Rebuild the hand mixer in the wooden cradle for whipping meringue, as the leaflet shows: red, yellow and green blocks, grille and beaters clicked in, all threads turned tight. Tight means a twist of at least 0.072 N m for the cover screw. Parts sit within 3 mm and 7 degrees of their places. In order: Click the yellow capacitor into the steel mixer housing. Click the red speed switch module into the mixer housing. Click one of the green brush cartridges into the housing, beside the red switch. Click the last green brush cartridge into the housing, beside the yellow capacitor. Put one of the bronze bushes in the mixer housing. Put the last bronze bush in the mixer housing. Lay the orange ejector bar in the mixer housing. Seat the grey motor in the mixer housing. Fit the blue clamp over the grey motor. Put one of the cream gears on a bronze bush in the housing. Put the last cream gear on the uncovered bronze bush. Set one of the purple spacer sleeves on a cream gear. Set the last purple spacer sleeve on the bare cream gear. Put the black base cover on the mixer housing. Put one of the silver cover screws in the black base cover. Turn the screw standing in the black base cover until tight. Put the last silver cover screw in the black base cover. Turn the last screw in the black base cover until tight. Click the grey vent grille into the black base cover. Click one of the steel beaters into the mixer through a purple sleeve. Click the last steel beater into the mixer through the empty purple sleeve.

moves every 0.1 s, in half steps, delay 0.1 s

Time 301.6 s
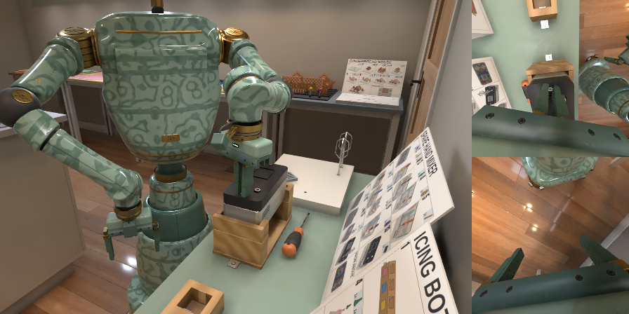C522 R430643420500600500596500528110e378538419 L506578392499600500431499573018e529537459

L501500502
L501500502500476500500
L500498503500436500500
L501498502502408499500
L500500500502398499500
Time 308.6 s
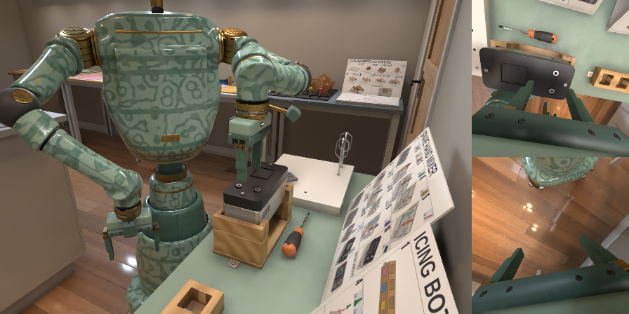C522 R430643420500600500596500528110e378538419 L513571408499600499460499409064e547529468

L548508602503472500500
L547508600503470500500
L550510601503470500500
L550510601503470500500
L550510601503470500500
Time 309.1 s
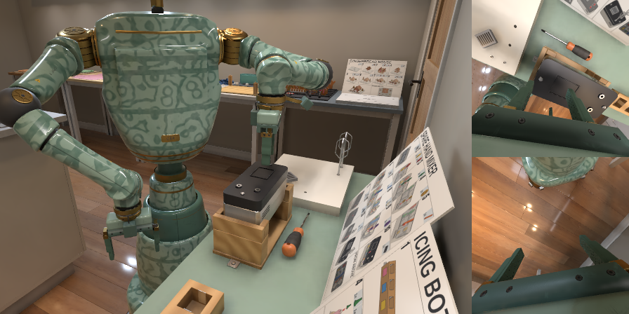C522 R430643420500600500596500528110e378538419 L526573434500600499486499401064e566528491

L547518597503472500500
L545528594503472500500
L544542590503470500500
L543554586503470500500
L541560582502472499500
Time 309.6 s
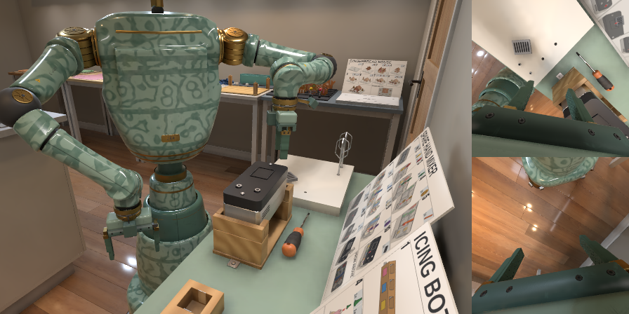C522 R430643420500600500596500528110e378538419 L538584458500600500513500401064e575525517

L539562581502472499500
L536560576500474500500
L532558568500476500500
L525554552500484500500
L517550535
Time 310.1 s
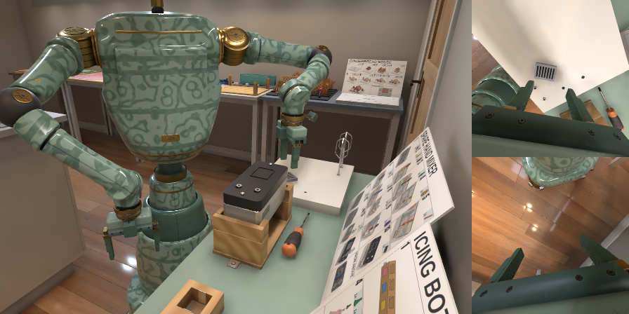C522 R430643421500600500596500528110e378538419 L546598475500600500531500405064e576520535

L509538518500498500500
L502526506
L498514501
hold
hold
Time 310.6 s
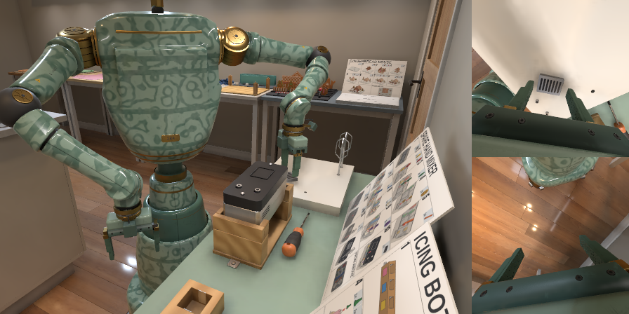C522 R430643420500600500596500528110e378538419 L547605477500600500532500405064e576521536

hold
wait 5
L500512500
L498522501
L498524501
L498520501500498500500
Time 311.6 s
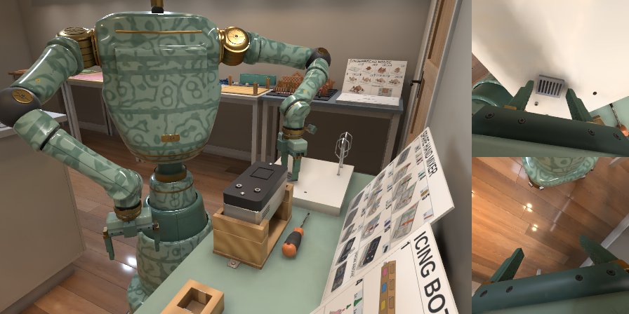C522 R430643420500600500596500528110e378538419 L547609477500600500532500405064e576523535

L498512501
hold
hold
hold
L501500502500500500476
hold
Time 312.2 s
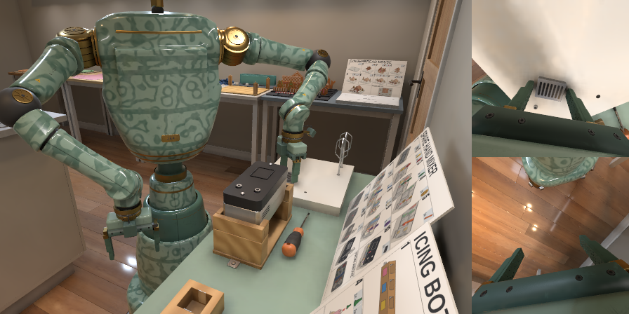C522 R430643420500600500596500528110e378538419 L547610477500600500533500406059e576524535

hold
hold
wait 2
L498480497
L495458491500504500500
L485440471500514500500
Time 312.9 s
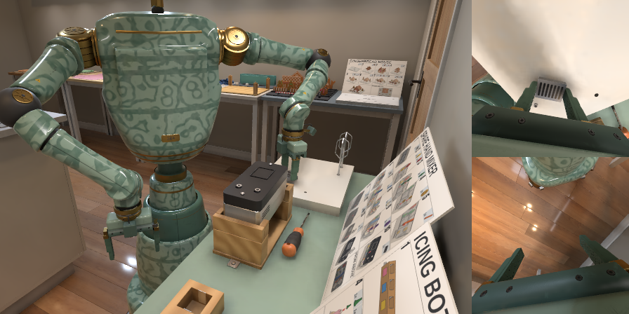C522 R430643420500600500596500528110e378538419 L546606476500600500532500405051e576522535

L474428449500524500500
L468426432502530499500
L464430424502534499500
L462432421500536500500
L462432421500536500500
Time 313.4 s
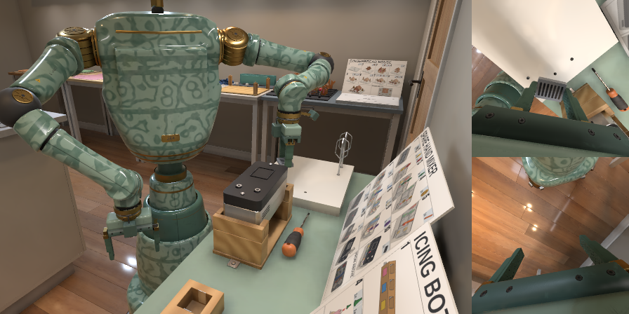C522 R430643420500600500596500528110e378538419 L537585456500600500502500400051e575527520

L461432419500536500500
L461436419500536500500
L457448414498536501500
L455464408498536501500
L457478407499534498500
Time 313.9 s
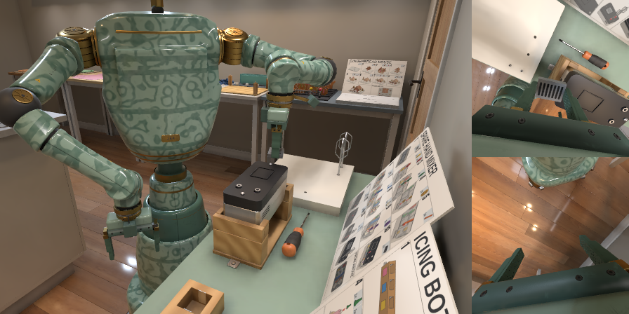C522 R430643420500600500596500528110e378538419 L526572433500600501468501405051e568527494

L459486413499530498500
L465500431497522500500
L475514448497514500500
L485522471
L494522489
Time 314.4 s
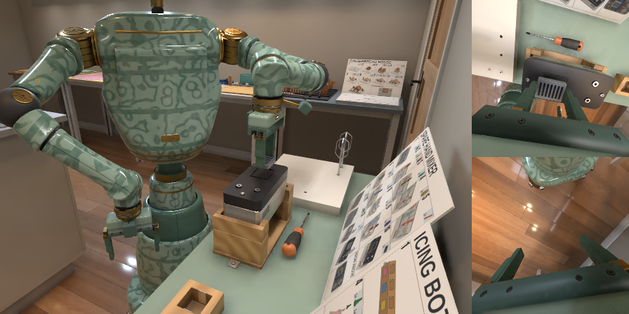C522 R430643420500600500596500528110e378538419 L519573419501600501454501411051e557530478

L500516500498500501500
hold
hold
hold
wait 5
L498500501500498500500
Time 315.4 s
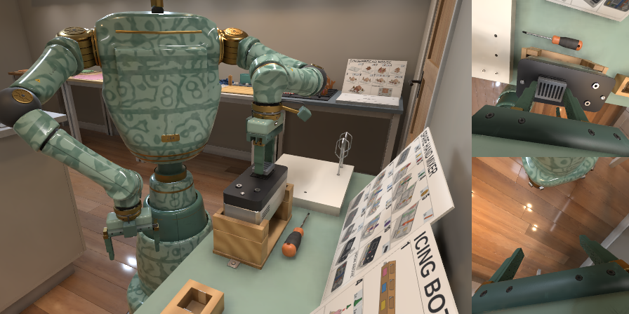C522 R430643420500600500596500528110e378538419 L519575418500600500454500411051e557531479

L498504501
L498508501500498500500
L498510501
L498512501
L498510501
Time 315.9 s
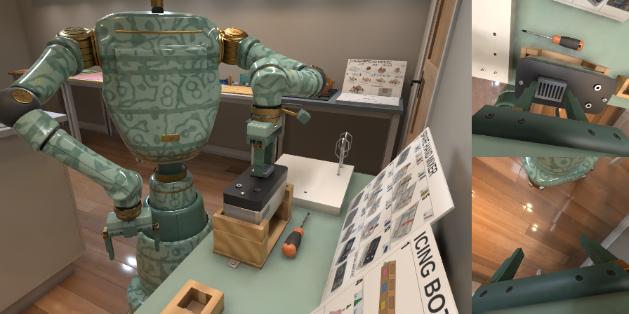C522 R430643420500600500596500528110e378538419 L519577419500600500456500410051e557532479

L500512500
L500516500
L500518500
hold
hold
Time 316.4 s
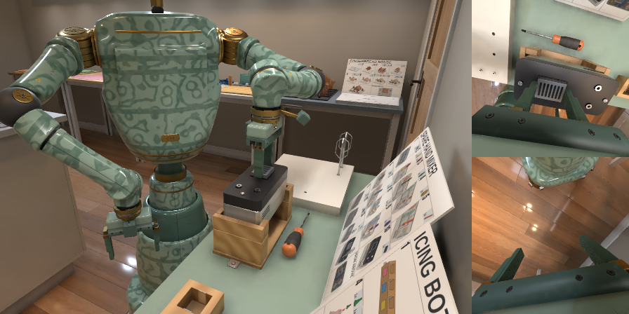C522 R430643421500600500596500528110e378538419 L519578418500600500456500410051e557533479

L501510502
L501506502
L500502503
L498498501
hold
hold
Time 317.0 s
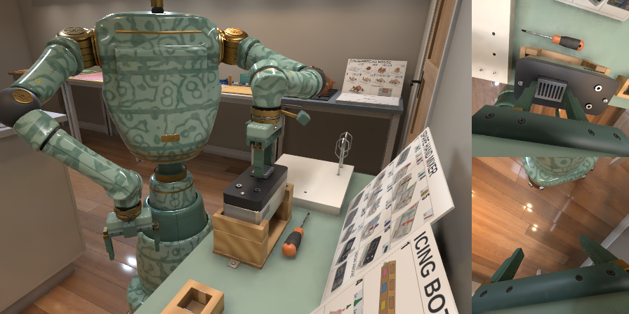C522 R430643420500600500596500528110e378538419 L519578418500600500456500410051e557532479

hold
hold
L501498502500500500510
L501498502500500500509
hold
L498498501
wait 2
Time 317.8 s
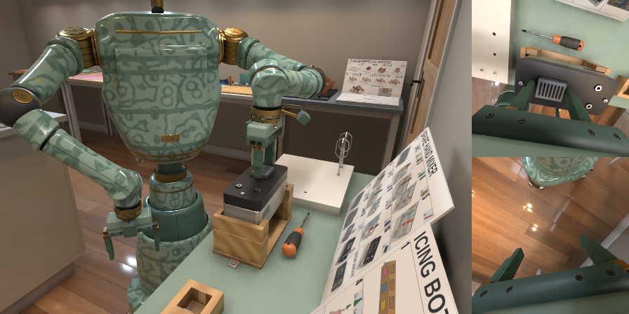C522 R430643420500600500596500528110e378538419 L519577419500600500456500410060e557532479

L500484500
L502468503
L517460515500496500500
L534460532500492500500
L559472553500484500500
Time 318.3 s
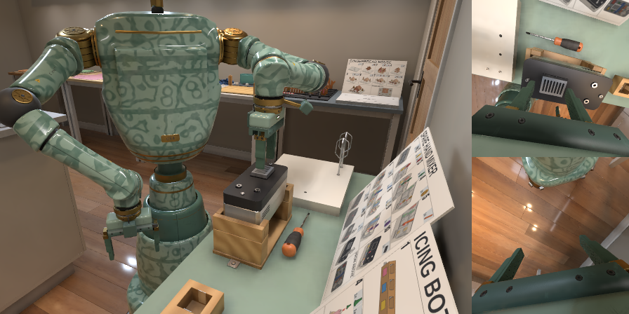C522 R430643420500600500596500528110e378538419 L523570422500600500458500409060e561527482

L576486570500476500500
L584494577500474500500
L585496578501472502500
L585498578503472500500
L585498578502472499500
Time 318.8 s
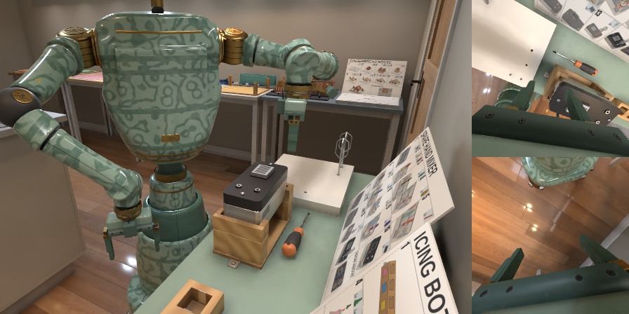C522 R430643420500600500596500528110e378538419 L546568443500600500483500401060e574522506

L587498577500472500500
L587498577501472502500
L584498577503472500500
L584496577502472499500
L584496577500472500500
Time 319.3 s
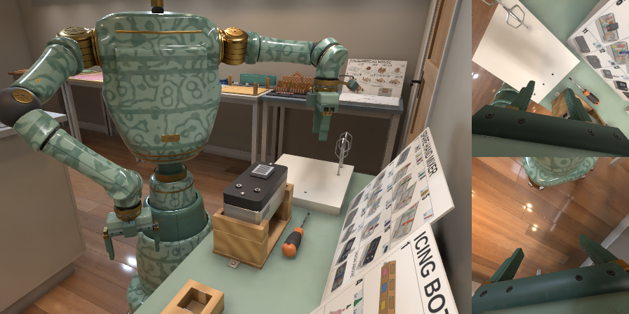C522 R430643420500600500596500528110e378538419 L567567462500600500507500400060e577514533

L586498575500472500500
L582500573502474499500
L576504570502476499500
L561514557500484500500
L543526540499492498500
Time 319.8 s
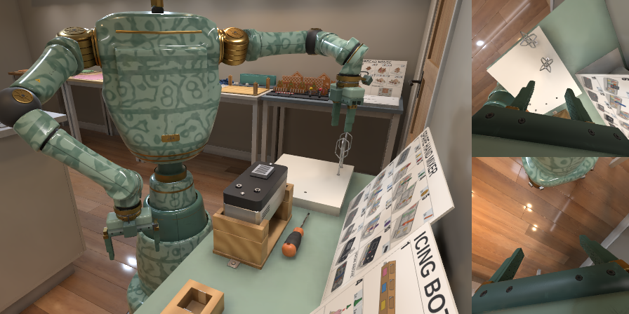C522 R430643421500600500596500528110e378538419 L588569481500600500529500404060e574505550

L524528522
L509524508502498499500
L501514502
L499504498
hold
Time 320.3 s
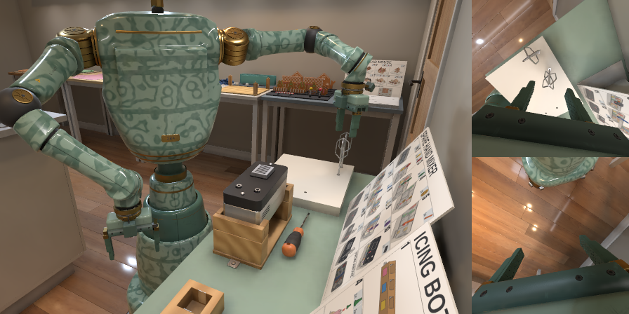C522 R430643420500600500596500528110e378538419 L590574483500600500530500405060e573504551

hold
hold
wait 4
L497512502500500500482
L496530505
L498550504
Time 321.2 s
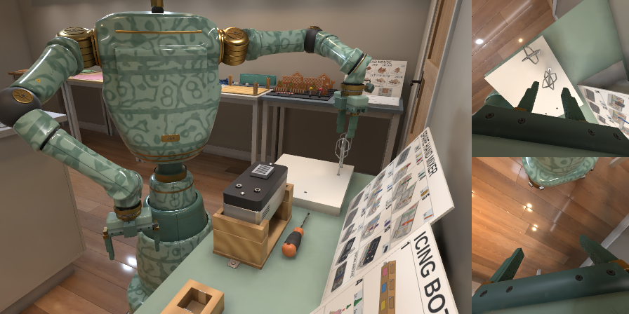C522 R430643420500600500596500528110e378538419 L590577483500600500530500405042e573505551

L500564503
L498566501
L498560501499498498500
L500542500
L500526503
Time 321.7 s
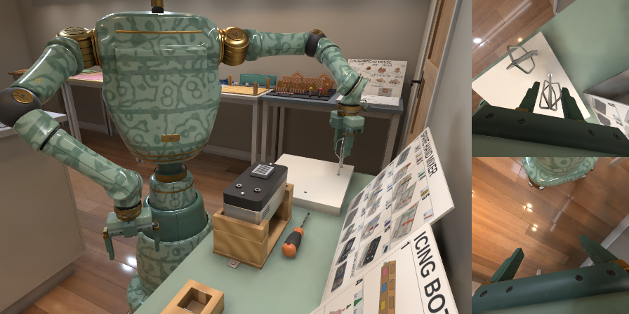C522 R430643420500600500596500528110e378538419 L590592483500600500531500405042e575508547

L501512502
hold
hold
L498498501
L498498501500500500470
hold
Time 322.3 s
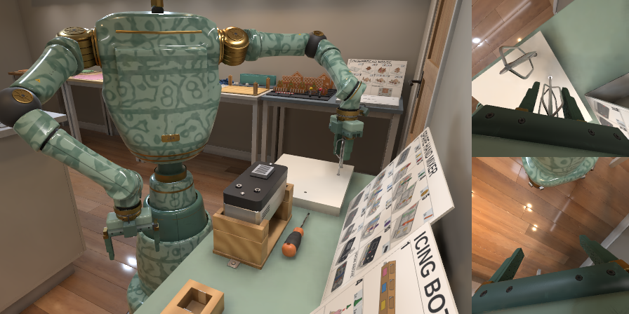C522 R430643420500600500596500528110e378538419 L590594484500600500531500405023e575509547

hold
hold
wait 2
L500484500
L500470500
L498464501
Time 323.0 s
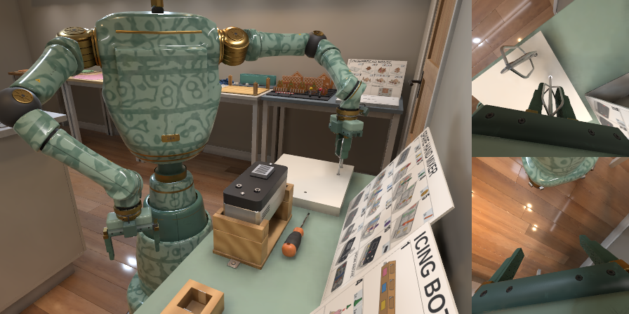C522 R431643420500600500596500528110e378538419 L590591484501600500531500405022e574508548

L496462498
L491452492
L481444482
L458444462
L438450442
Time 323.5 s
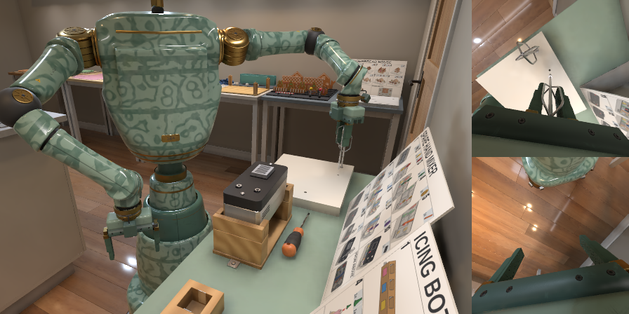C522 R430643421500600500596500528110e378538419 L585578479501600500531499405022e574506548

L428458432501500502500
L425462429
L425462429
L425464429e508530421
L424464430
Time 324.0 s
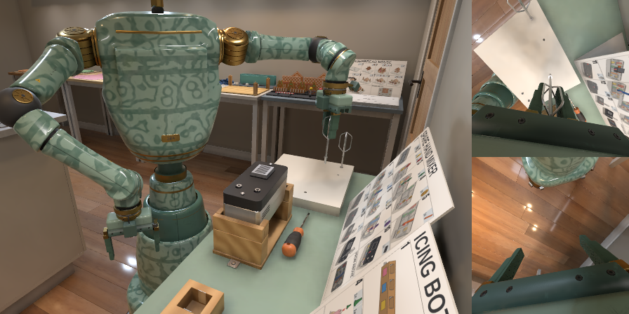C522 R431643420500600500596500528110e378538419 L566568460500600500531500405022e577515531

L424462430
L424462430
L424462430
L424464430
L426464430500498500500
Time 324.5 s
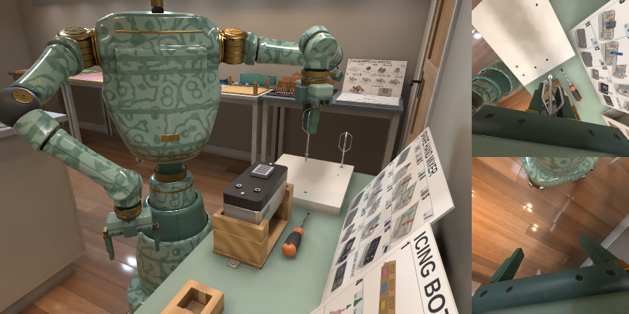C522 R430643420500600500596500528110e378538419 L548559443501600500531500405022e574517506

L426464430
L424468430
L422474428
L422478428
L421484427
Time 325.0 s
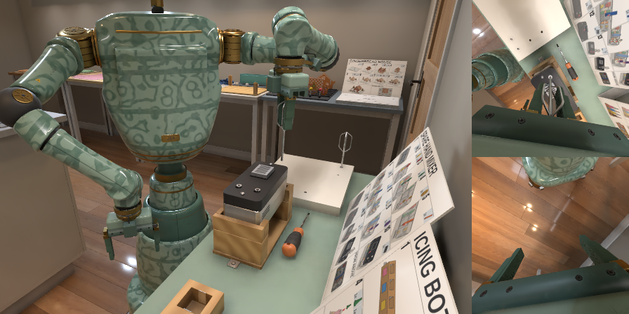C522 R430643420500600500596500528110e378538419 L526550422501600501532501405022e563512481

L421488427
L424492430
L430496435
L444508447
L460518460e454520467
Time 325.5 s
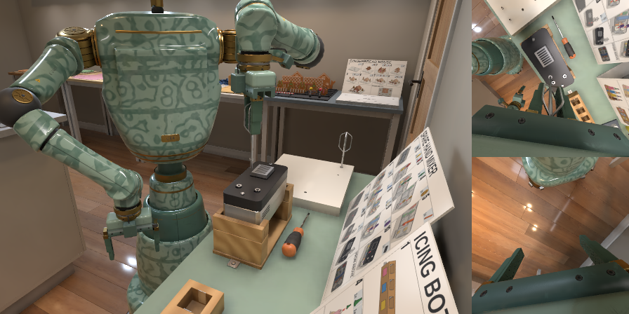C522 R430643420500600500596500528110e378538419 L508549405500600501532501405022e544510463

L479524479
L492524493
L500514500
hold
hold
